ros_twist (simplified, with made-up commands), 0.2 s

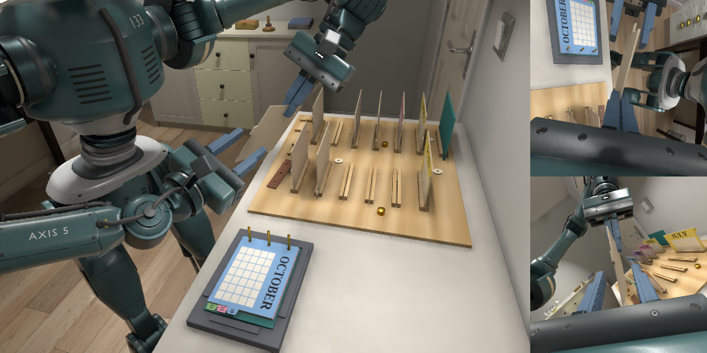R 403 33 231, 0 100 9, 89 4 -45, 40. L 409 140 256, -39 -44 -81, -89 -4 46, 1. Base. Camera 768 -346 521, -54 62 -56, 78 63 -6

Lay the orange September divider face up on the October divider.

right_twist: {linear: {x: -0.002, y: 0.000, z: 0.003}, angular: {x: 0.00, y: 0.00, z: 0.00}}
right_gripper: {position: 0.040}
left_twist: {linear: {x: 0.000, y: -0.007, z: -0.004}, angular: {x: 0.00, y: 0.00, z: 0.00}}
left_gripper: {position: 0.000}
cmd_vel: {linear: {x: 0.000, y: 0.000}, angular: {z: 0.00}}
